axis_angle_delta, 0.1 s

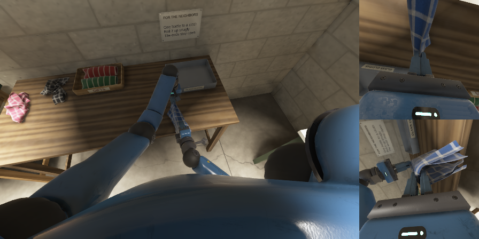R 425 -88 157, 92 1 -40, -40 0 -92, 13. L 599 -72 141, 0 -2 -100, 1 100 -2, 5. Base. Camera 94 -14 836, 47 -9 -88, -19 -98 0

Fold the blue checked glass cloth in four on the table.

right position: 0.0 1.5 0.2; rotation: 0.13 0.69 0.72 1.5; gripper: 0.8
left position: 0.2 1.7 0.1; rotation: -0.99 -0.06 0.10 2.9; gripper: 0.4
base: 0.0 0.0 0.0
